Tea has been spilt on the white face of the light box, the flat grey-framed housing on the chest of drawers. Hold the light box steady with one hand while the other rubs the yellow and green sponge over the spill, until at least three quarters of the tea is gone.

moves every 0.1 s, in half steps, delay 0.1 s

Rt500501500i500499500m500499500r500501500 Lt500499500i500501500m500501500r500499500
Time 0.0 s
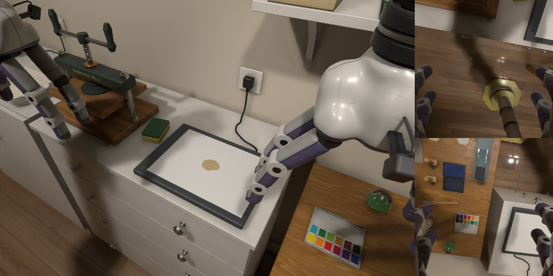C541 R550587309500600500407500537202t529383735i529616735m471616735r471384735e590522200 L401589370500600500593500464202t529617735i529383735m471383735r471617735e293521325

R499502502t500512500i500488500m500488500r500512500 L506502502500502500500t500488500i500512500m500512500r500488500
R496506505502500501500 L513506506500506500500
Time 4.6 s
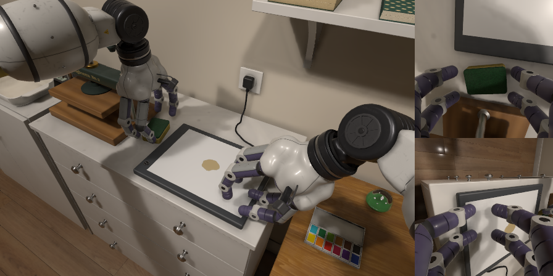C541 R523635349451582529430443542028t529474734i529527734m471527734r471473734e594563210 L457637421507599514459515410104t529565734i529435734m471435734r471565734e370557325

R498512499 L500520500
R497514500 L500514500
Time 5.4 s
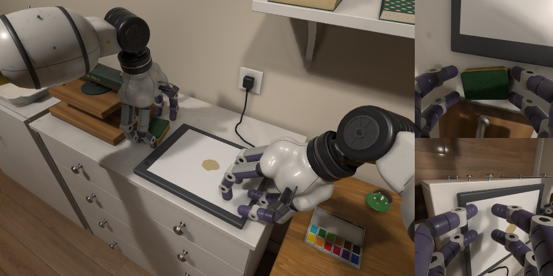C541 R523636349451582529429443542026t529476733i529527734m471527734r471474734e593563210 L457641421507599515460516410104t529565734i529435734m471435734r471565734e368558326

Rt500491503r500494502
Rt500490503
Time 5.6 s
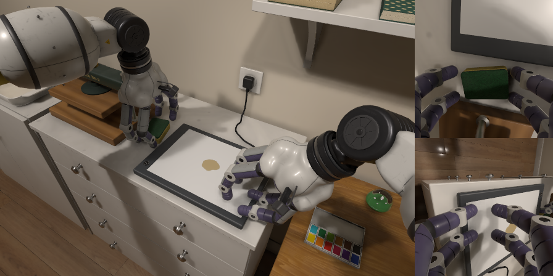C541 R523636349451582529429443542027t529475734i529527734m471527734r471474734e593563210 L457641421507599515460516410104t529565734i529435734m471435734r471565734e368558326

R497514500r500494502 L502502501
Rt500490503r500494502
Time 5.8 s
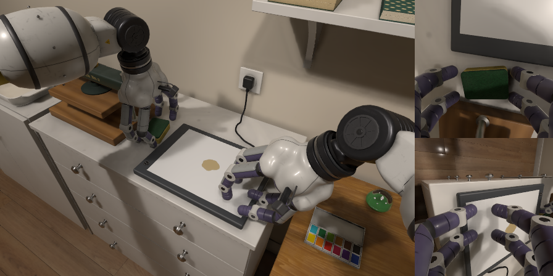C541 R523636349451582529429443542027t529475734i529527734m471527734r471474734e593563210 L457641422507599515460516410104t529565734i529435734m471435734r471565734e369558326

Rt500490503r500494502
Rt500489504r500494502
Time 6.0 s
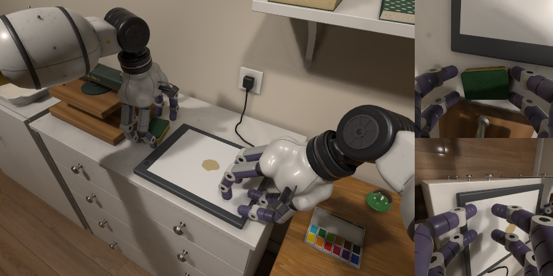C541 R523635349451582529430443542028t529474734i529527734m471527734r471473734e593563210 L457641421507599514460516410104t529565734i529435734m471435734r471565734e369559326

R498514499 Lt500493500i500507500m500507500r500493500
Rt500489504r500494502 Lt500488500i500512500m500512500r500488500
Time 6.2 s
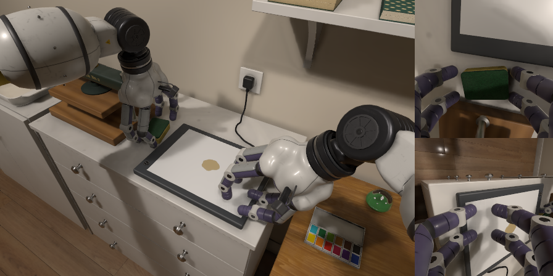C541 R523635349451582529430443542028t529474734i529527734m471527734r471472735e593563210 L457641421507599515460516410097t529561734i529439734m471439734r471562734e369559326

R498512499 Lt500488500i500512500m500512500r500488500
Rt500489503r500494501 Lt500498500i500504500m500504500r500496500
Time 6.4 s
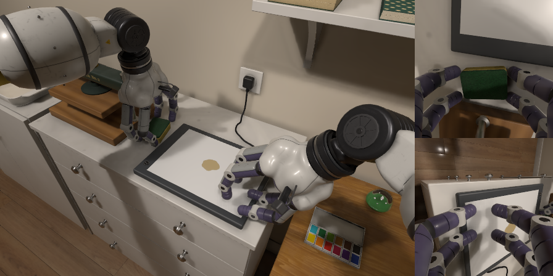C541 R523635349451582529430443542029t529473735i529527734m471527734r471472735e593563210 L457641422507599515460516410085t529555735i529445735m471445734r471556735e369558326

Rt500489503 Lt500490499i500515498m500514498r500485498
Lt500482497i500525495m500525495r500475495
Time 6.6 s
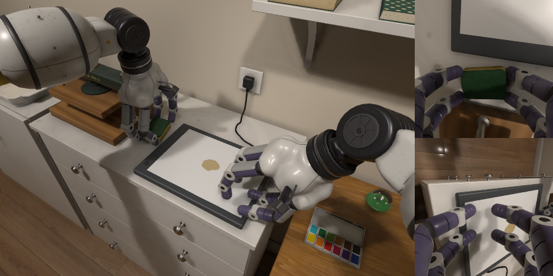C541 R523635349451582529430443542029t529472735i529527734m471527734r471471735e593563210 L457641422507599515460516410074t529550734i529451734m471451734r471549734e369558326

L501498498t500479496i500529494m500528494r500471494
R500514497500498500500r500496501 L501490496t500484497i500520496m500520496r500480496
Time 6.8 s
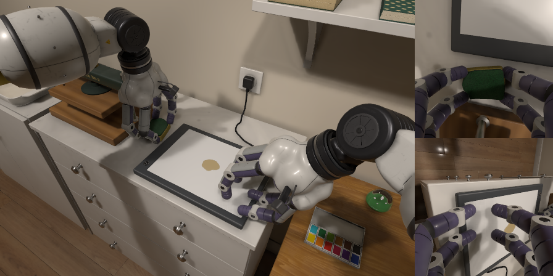C541 R523635349451582529430443542030t529472735i529527734m471527734r471471735e593563210 L457640421507599515460516410053t530541733i529463732m471463731r471538732e368558326

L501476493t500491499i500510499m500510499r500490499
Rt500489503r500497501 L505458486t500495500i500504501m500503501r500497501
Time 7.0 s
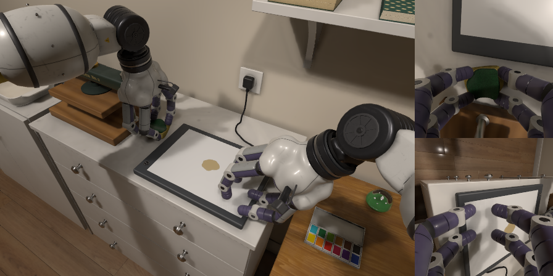C541 R523635349450582529429443541029t529472735i529527734m471527734r471471735e593563210 L457638421507599515460516410043t530536732i529468731m471469731r471532731e367557326

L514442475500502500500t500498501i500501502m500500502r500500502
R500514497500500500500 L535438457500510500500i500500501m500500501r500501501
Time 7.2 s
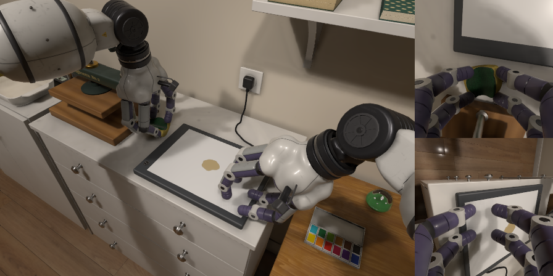C541 R523635349450582529429443542029t529472735i529527734m471527734r471471735e593563210 L459632418507599516459517410043t530536733i529466733m471467733r471533733e365553327

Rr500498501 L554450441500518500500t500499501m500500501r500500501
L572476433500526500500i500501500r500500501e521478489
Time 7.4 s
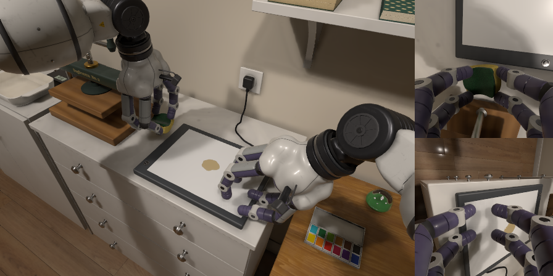C541 R523635349450582529430443542030t529472735i529527734m471527734r471471735e593563210 L464626412508598516454518413045t530536734i529466734m471466733r471535733e365550326

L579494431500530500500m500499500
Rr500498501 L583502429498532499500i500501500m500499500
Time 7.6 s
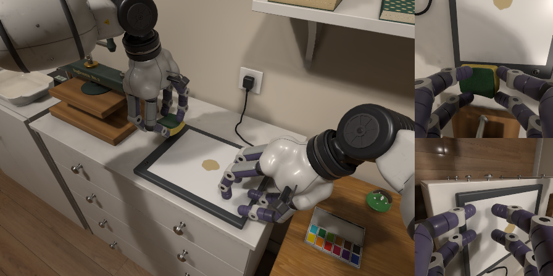C541 R523635349450582529430443542029t529472735i529527734m471527734r471471735e593563210 L472625405509598516445518419044t530535734i529466734m471466734r471535734e368548325

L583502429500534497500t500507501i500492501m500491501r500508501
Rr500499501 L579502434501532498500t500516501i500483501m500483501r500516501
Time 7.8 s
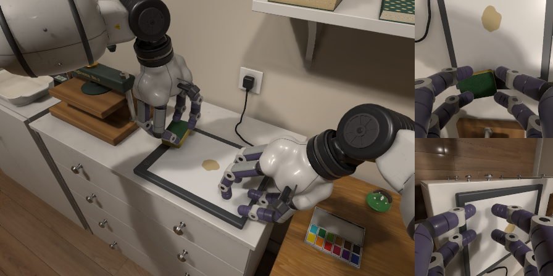C541 R523635349450582529430443542029t529473735i529527734m471527734r471471735e593563210 L481625398512598514435519426046t530536734i529464734m471464734r471536734e372548323

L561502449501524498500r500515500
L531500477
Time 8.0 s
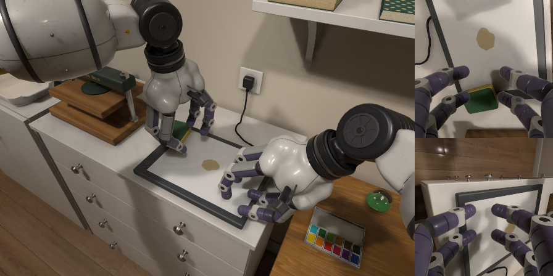C541 R523635349450582529430443542029t529473734i529527734m471527734r471472735e593563210 L489625392513598514428519433071t530549735i529452735m471452734r471548735e375549322

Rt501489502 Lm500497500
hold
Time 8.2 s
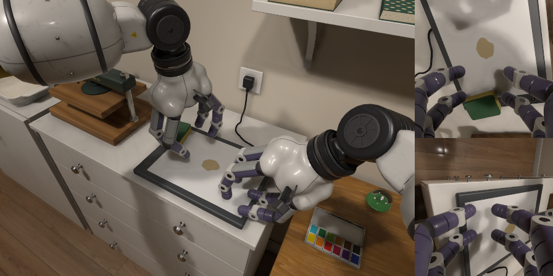C541 R523635349450582529430443542030t529472734i529527734m471527734r471472735e593563210 L490625391513598514428519434075t530551735i529450735m471449734r471551734e376548321

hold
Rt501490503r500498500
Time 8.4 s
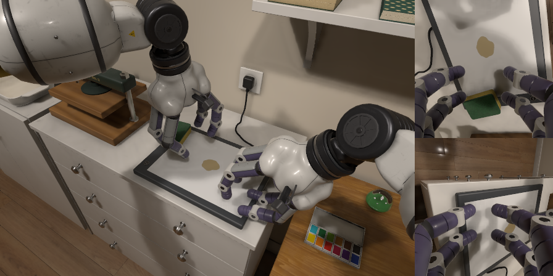C541 R523635349450582529430443542030t530472734i529527734m471527734r471472735e593563210 L489625391514598514428519434076t530551735i529449735m471449734r471551734e375549321

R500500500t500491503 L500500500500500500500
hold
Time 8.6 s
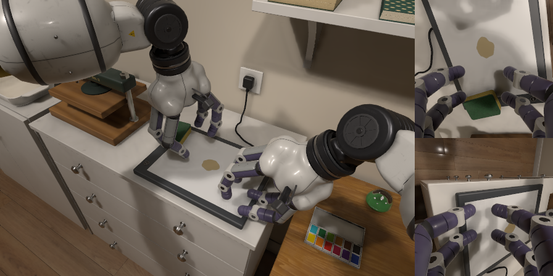C541 R523635349450582529430443542031t530471734i529527734m471527734r471471735e593563210 L489625391514598514428520434076t530551735i529449735m471449734r471551734e375549322

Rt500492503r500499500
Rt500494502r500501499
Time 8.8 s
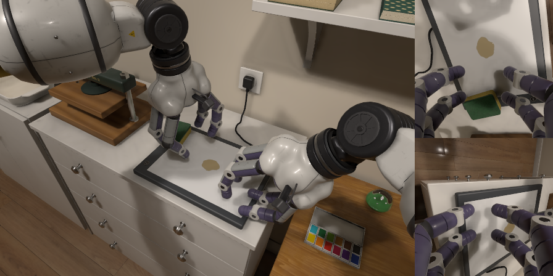C541 R523634349450582529430443542033t530469735i529527734m471527734r471471735e593563210 L489625391514598514428520434076t530551735i529449735m471449734r471551734e375549322

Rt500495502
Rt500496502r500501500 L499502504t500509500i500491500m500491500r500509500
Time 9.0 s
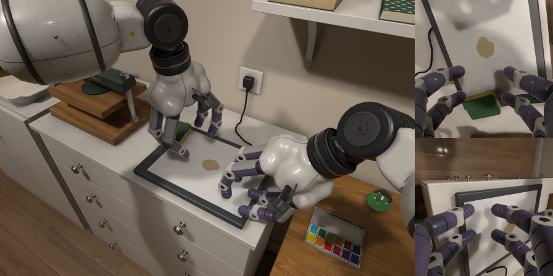C541 R523635349450582529430443542032t530470735i529527734m471527734r471472734e593563210 L489625391514598514428520434076t530551735i529449735m471449734r471551734e375549322

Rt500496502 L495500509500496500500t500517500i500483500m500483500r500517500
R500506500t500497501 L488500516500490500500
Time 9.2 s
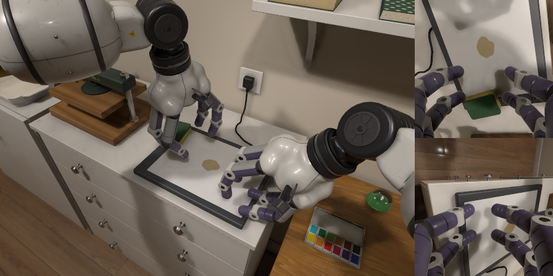C541 R523635349450582529429443542032t530470735i529527734m471527734r471472735e593563210 L489625392514598514428519433093t530560735i529441735m471441735r471559735e375549321

L483498525497484500500
Rt500497501 L479498530496478499500
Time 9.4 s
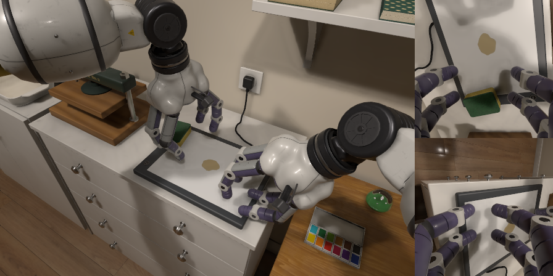C541 R523635349450582529429443542031t530471735i529527734m471527734r471472735e593563210 L487625394513598514432519429108t530567735i529434735m471434734r471567734e376549321

L479498532496472499500
Rt500497501 L477500533497470500500
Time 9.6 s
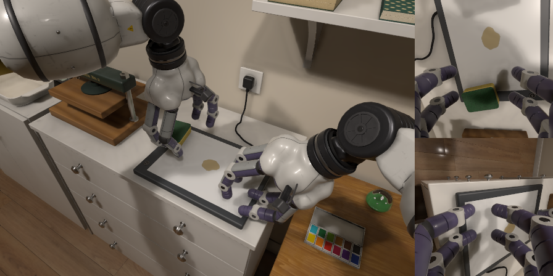C541 R523635349450582529429443542031t530471735i529527734m471527734r471472735e593563211 L485625398512598513440518422109t530567735i529433735m471433734r471567734e377549321

Rt500498501 L477500533497468500500
L479500532497470500500
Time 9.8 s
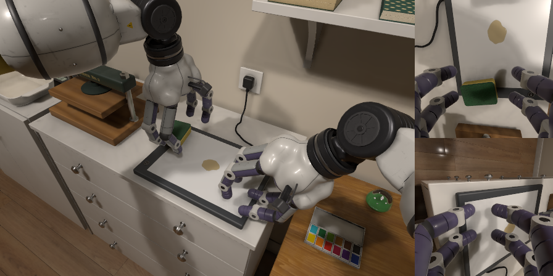C541 R523635349450582529429443542031t530471735i529527734m471527734r471472735e593563211 L482625401511599513449516415109t530567735i529433735m471433734r471567734e379549320

L479500532499474502500
Rt499498501 L478504534500480500500
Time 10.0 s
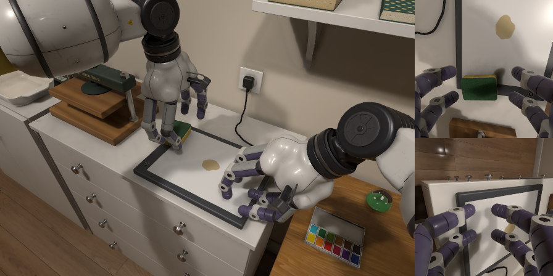C541 R523635349450582529429443542030t530472735i529527734m471527734r471472735e593563211 L479624405510599512460515410109t530567735i529433735m471433734r471567734e382550318

L478516534502486501500
Rt500498501 L479528532
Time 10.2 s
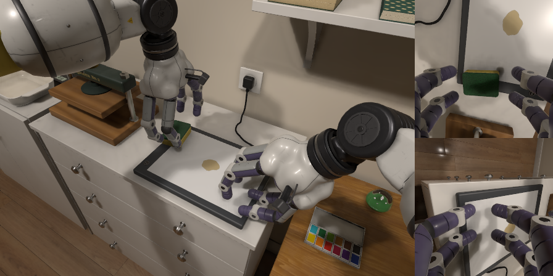C541 R523635349450582529429443542030t529472735i529527734m471527734r471472735e593563211 L477626408509599512463515408109t530567735i529433735m471433734r471567734e383551318

L491536519502498501500
Rt500498501 L501536508
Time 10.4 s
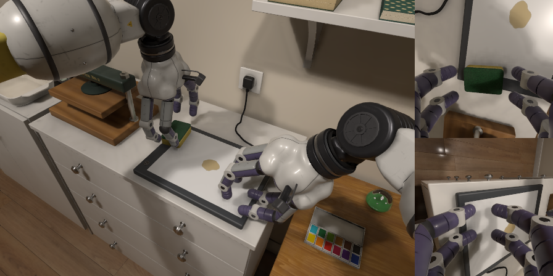C541 R523635349450582529429443542030t529472735i529527734m471527734r471472735e593563211 L476629410509599512464514408109t530567735i529433735m471433734r471567734e385553317

Rt500498501 L503532503
L503524503
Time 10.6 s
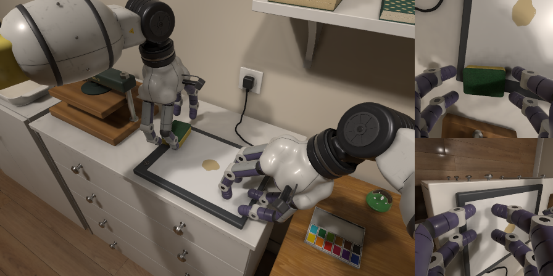C541 R523635349450582529429443542030t529472735i529527734m471527734r471472735e593563211 L476633410509599512464514408109t530567735i529433735m471433734r471567734e385555317

L502516504
L500510500
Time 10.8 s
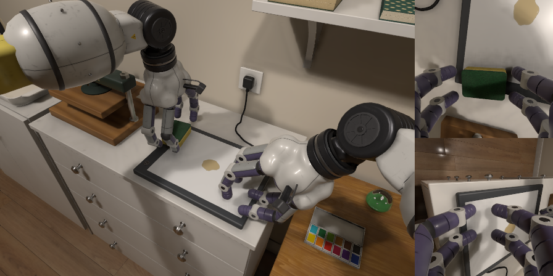C541 R523635349450582529429443542029t529473735i529527734m471527734r471472735e593563210 L476635411509599513464515408109t530567735i529433735m471433734r471567734e385556317

L498506490499500502500
Rt500498500 L493504481496500502500
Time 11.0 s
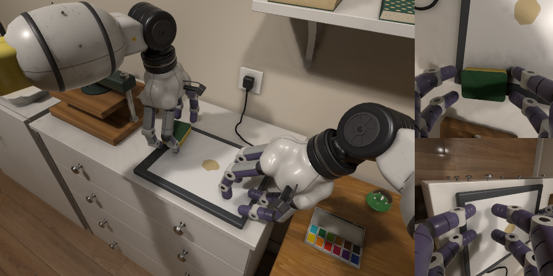C541 R523635349450582529429443542029t529473735i529527734m471527734r471472735e593563210 L476636410508599513464515408109t530567735i529433735m471433734r471567734e384556318

L491502471492500501500
L488502468490500502500
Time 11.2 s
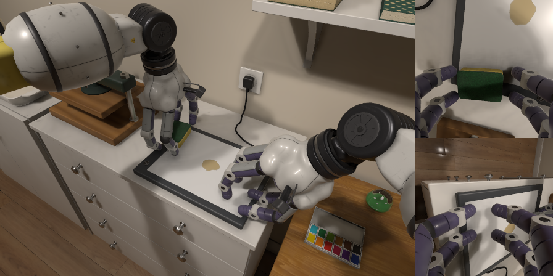C541 R523635349450582529429443542029t529473734i529527734m471527734r471472735e593563210 L475636407507599511464513407109t530567735i529433735m471433734r471567734e380556320

L488504471490502502500
L491504476
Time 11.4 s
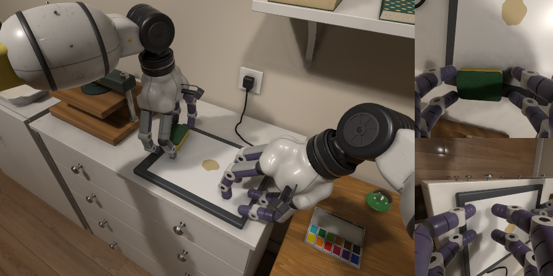C541 R523635349450582529429443542029t529472734i529527734m471527734r471472735e593563210 L474636404507599508464510407109t530567735i529433735m471432734r471567734e378556321

L494502489494500500500
hold
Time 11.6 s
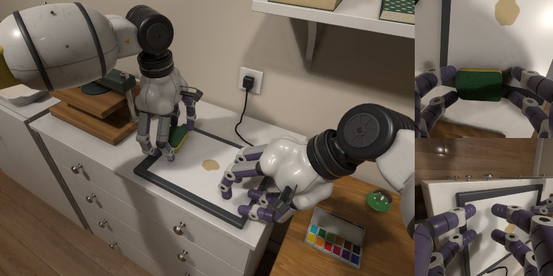C541 R523635349450582529429443542030t529472734i529527734m471527734r471472735e593563210 L473636402507600507464509407109t530567735i529432735m471432734r471567734e376555322

Rt500498501
hold
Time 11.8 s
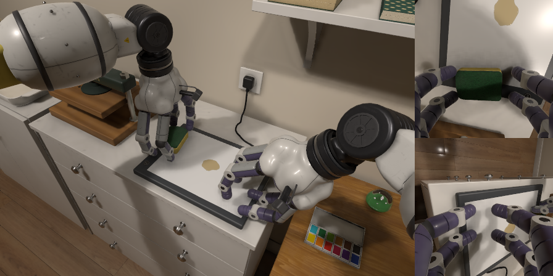C541 R523635349450582529429443542029t529473734i529527734m471527734r471472735e593563210 L473636402507600506464508407109t530567735i529432735m471432734r471567734e377556322

Rt500497501
Lm500499501
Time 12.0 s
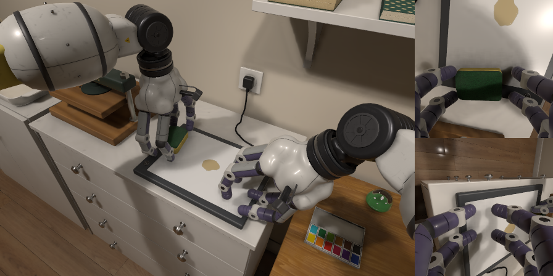C541 R523635349450582529429443542029t529473734i529527734m471527734r471472735e593563210 L473636402507600506464508407109t530567735i529432735m471432734r471567734e377556321

hold
Li500499500m500501500
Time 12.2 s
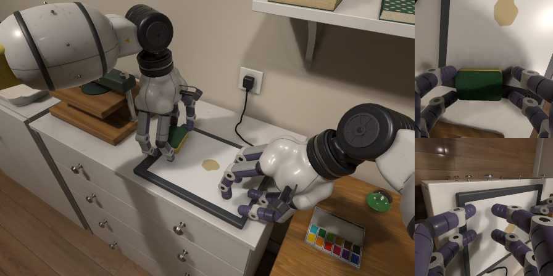C541 R523635349450582529429443542029t529473734i529527734m471527734r471472735e593563210 L473636402507600506464508407109t530567735i529432735m471431735r471567734e377556321

Lt500495500i500504500m500504500r500495500
R500506500 L502502501t500488500i500512500m500511500r500488500
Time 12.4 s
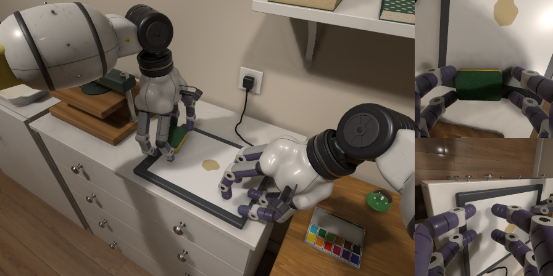C541 R523635349450582529429443542029t529473734i529527734m471527734r471472735e593563210 L473636402507600506464508407108t530566735i529433735m471433735r471567734e377556321

R500510500 Lt500488500m500512500r500488500
R500510500 L502502501t500488500i500512500m500512500r500488500
